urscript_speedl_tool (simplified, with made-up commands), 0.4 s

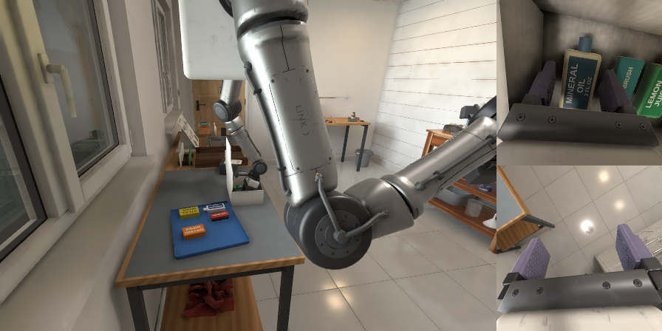R 437 193 458, 21 79 58, 97 -11 -20, 94. L -9 574 1094, -41 91 -8, -18 0 98, 61. Base. Camera 605, 1 35 94, 100 -2 0

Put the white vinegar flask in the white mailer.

right: speedl(in_tool([0.000, 0.000, 0.000, 0.00, 0.00, 0.00]), a=5)
right: rq_move(0)
left: speedl(in_tool([0.041, -0.006, -0.182, -0.05, 0.00, 0.10]), a=5)
left: rq_move(90)
set_base([0.000, 0.000, 0.000])
